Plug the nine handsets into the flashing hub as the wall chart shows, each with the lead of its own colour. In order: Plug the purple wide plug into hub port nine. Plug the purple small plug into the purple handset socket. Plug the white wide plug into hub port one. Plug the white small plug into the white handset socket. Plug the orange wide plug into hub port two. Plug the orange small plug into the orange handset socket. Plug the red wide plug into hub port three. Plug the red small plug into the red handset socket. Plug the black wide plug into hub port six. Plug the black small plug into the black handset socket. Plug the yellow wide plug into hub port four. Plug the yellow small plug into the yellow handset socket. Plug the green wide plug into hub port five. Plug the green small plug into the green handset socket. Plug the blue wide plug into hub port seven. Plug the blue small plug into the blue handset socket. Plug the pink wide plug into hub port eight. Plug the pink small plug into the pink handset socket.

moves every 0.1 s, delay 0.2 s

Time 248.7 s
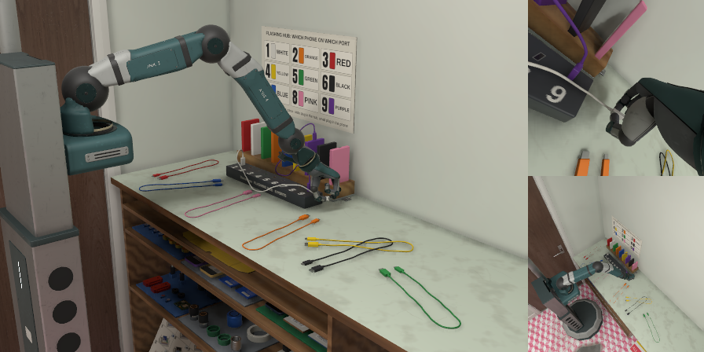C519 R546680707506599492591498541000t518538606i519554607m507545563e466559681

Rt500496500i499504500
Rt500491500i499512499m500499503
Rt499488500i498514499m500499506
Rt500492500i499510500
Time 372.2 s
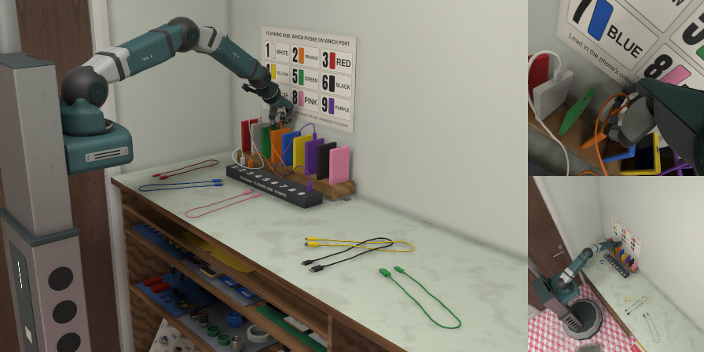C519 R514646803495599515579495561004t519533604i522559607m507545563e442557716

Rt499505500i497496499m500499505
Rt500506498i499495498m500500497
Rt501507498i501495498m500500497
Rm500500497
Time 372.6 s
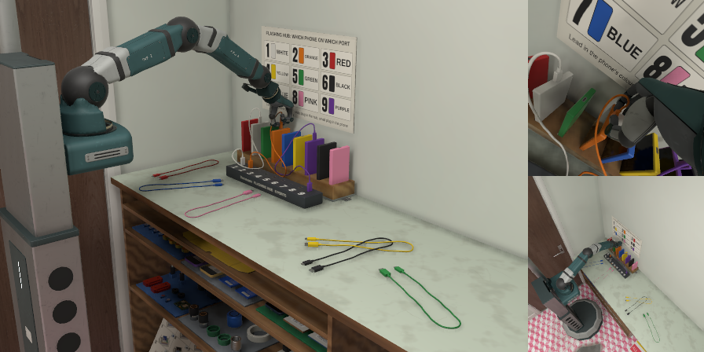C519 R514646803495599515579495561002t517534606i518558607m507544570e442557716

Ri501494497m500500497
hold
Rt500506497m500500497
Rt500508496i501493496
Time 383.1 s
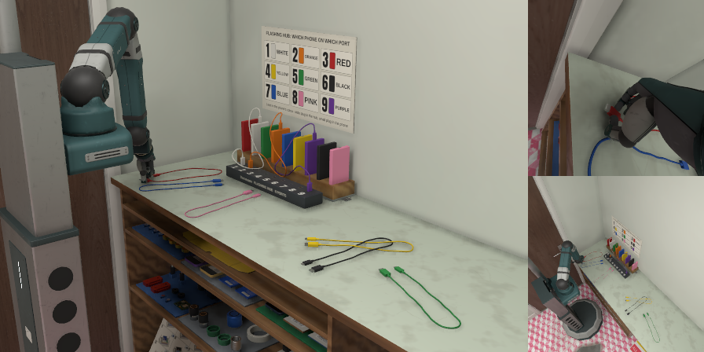C519 R397690784501600503510497599004t517533606i518560608m507544568e395552736

Rt500495502i500505500
Rt499495500
Rt500497501
Rt500498499
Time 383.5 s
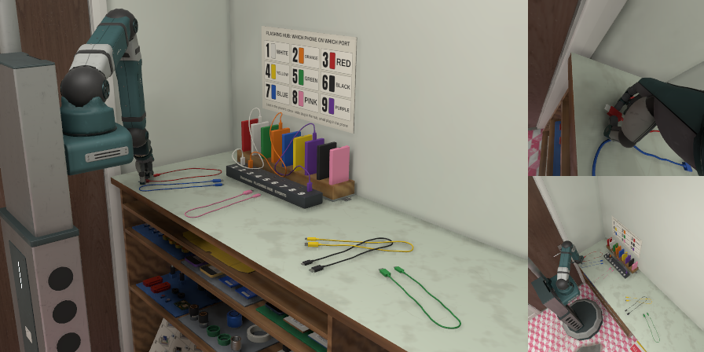C519 R396690784500600503510497599008t518530606i518564608m507544568e395552736

hold
hold
Rt500501500
Rt500501500
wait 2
R500490500
R500479500t500500501i499499500m499499506
R500469500499503502500i499500500m499500506
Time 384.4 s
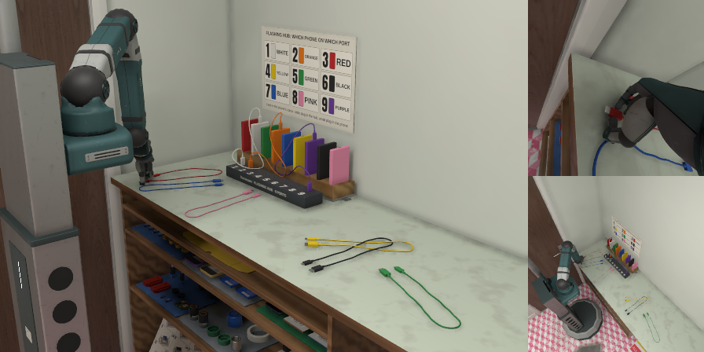C519 R396690784500600503510497599011t518529606i518565608m507544568e395551735

R500466499497506505500
R500472500495509507500m500500502
R500482500494512509500
R500491500494514510500
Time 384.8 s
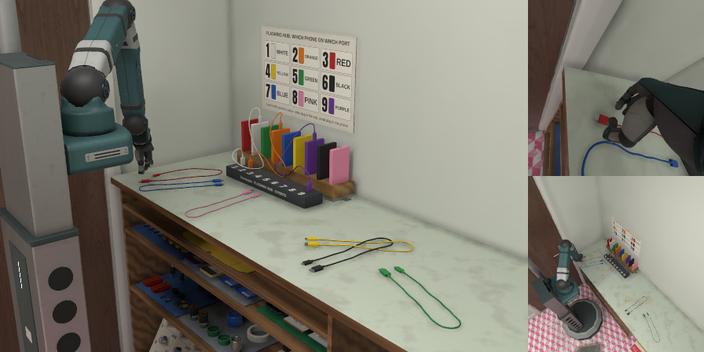C519 R396677784496600501516500599011t517529606i517565608m506544573e395539729

R500496500494514510500
R500498500493514509500
R500499500493515509500
R500500500493515509500
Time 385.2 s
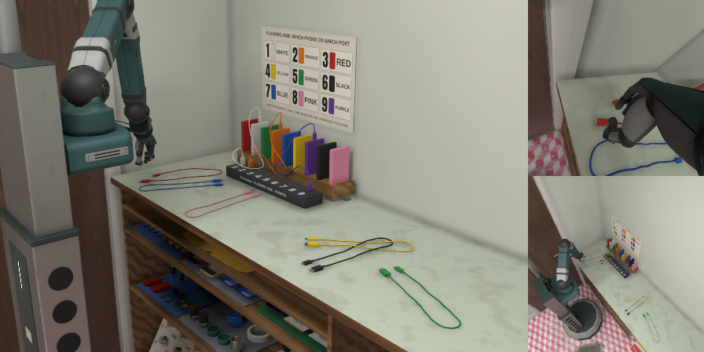C519 R395673783481598494535512593010t517529607i517566608m506543574e395536727

R500501499493515508500
R500500499494515508500
R499500500494515507500
R499500499493515507500
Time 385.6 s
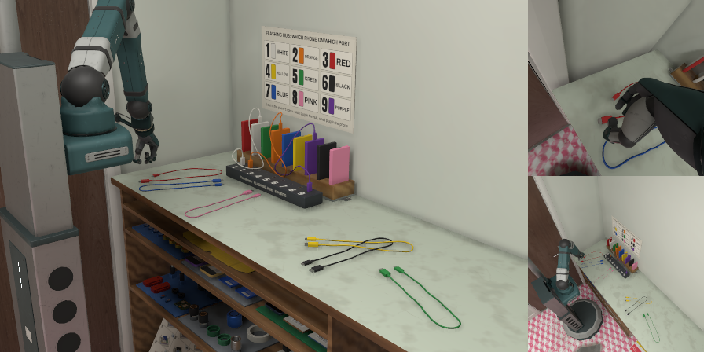C519 R395673783468594490550525583010t517529607i517566608m506543574e396536727

R500500499493516507500
R500500499493516506500
R500500500493516506500
R499500500493516505500
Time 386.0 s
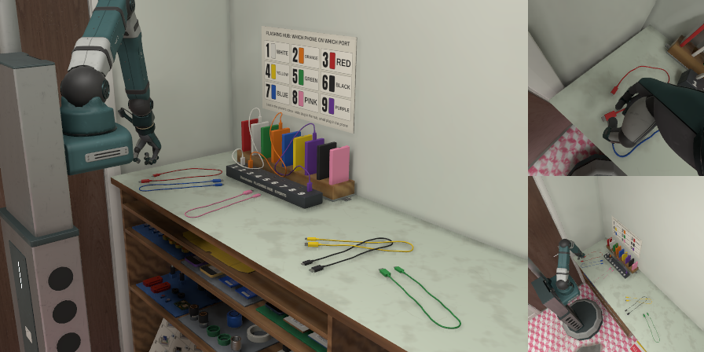C519 R394673783456589490564539566010t517529607i517566608m506543574e396536728

R499500499493516505500
R499500499492516504500
R499500499492516504500
R499500500493516503500
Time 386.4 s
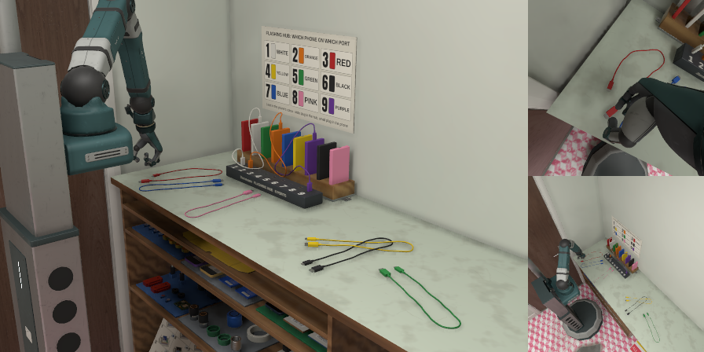C519 R393673783447585493574550544010t517529607i517566608m506543574e396537728

R499500500493516503500
R500499499492516502500
R499499499492517502500
R499500500492517501500
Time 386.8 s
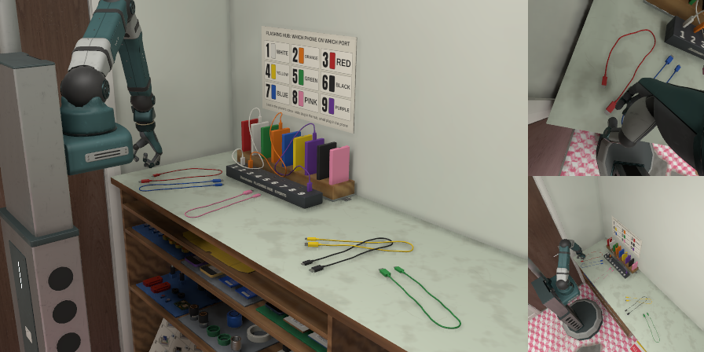C519 R392673783442581497579558519010t517529607i517566608m506543574e395539729

R499500500492516501500
R499500499492516500500
R499500500492517500500
R498500500492516499500
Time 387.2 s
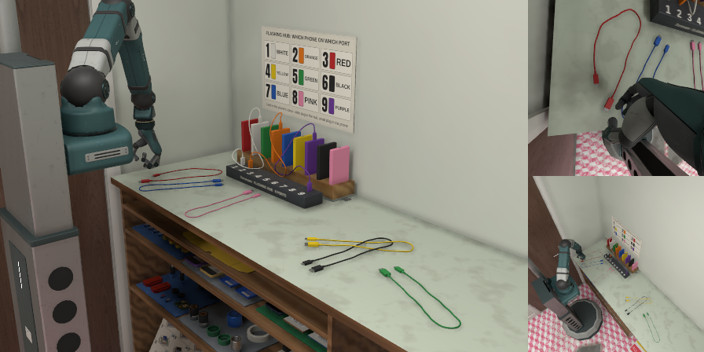C519 R392673783440580503579560489010t517529607i517566608m506543574e395541730

R498499500492516499500
R498499499491516498500
R499500499491516498500
R499500500492516497500
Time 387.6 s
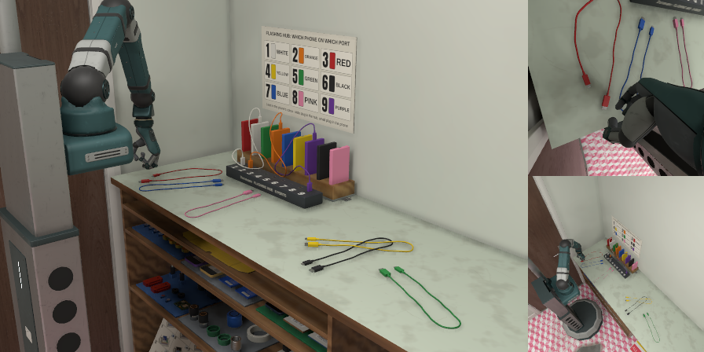C519 R391673783442581508575557466010t517529607i517566608m506543574e394543731

R498500500492516496500
R498499500491516496500
R499500500491515495500
R499500500491515495500
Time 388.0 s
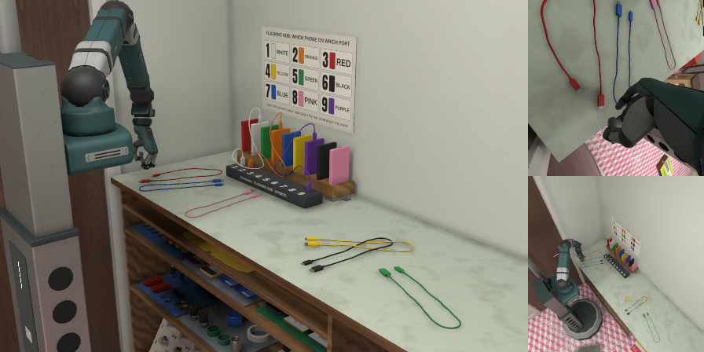C519 R391673783448585511566548442010t517529607i517566608m506543574e393546733

R498500500492515494500
R498500500492515494500
R499500500492514493500
R499500500491514493500
